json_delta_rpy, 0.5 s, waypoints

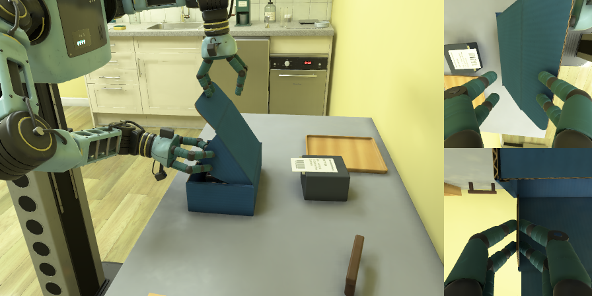R 446 -128 147, 98 0 -19, 0 100 0, 0, tips 19 -7 130, 19 6 130, -19 7 131, -19 -6 130. L 466 -2 282, 10 0 -100, -100 0 -10, 57, tips 19 36 131, 19 -37 131, -19 -37 131, -19 37 131. Base. Camera 636 -886 549, -18 88 -43, 98 19 -3

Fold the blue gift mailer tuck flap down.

{"right": {"position": {"x": 0.8, "y": 0.5, "z": 0.4}, "rotation": {"roll": 0.2, "pitch": -0.2, "yaw": 0.0}, "thumb": {"thumb_x": 0.0, "thumb_y": 13.9, "thumb_z": -7.0}, "index": {"index_x": 0.0, "index_y": -20.9, "index_z": -12.3}, "middle": {"middle_x": 0.0, "middle_y": -21.3, "middle_z": -12.4}, "ring": {"ring_x": 0.0, "ring_y": 20.4, "ring_z": -12.0}}, "left": {"position": {"x": -27.6, "y": -0.3, "z": -64.5}, "rotation": {"roll": 0.1, "pitch": -4.2, "yaw": -0.4}, "grip": 0.53, "thumb": {"thumb_x": -0.1, "thumb_y": 2.4, "thumb_z": -0.2}, "index": {"index_x": 0.0, "index_y": -0.4, "index_z": -0.1}, "middle": {"middle_x": 0.0, "middle_y": -0.4, "middle_z": -0.1}, "ring": {"ring_x": 0.0, "ring_y": 0.5, "ring_z": 0.0}}, "base": {"forward": 0.0, "left": -0.1, "turn_left": 0.0}}
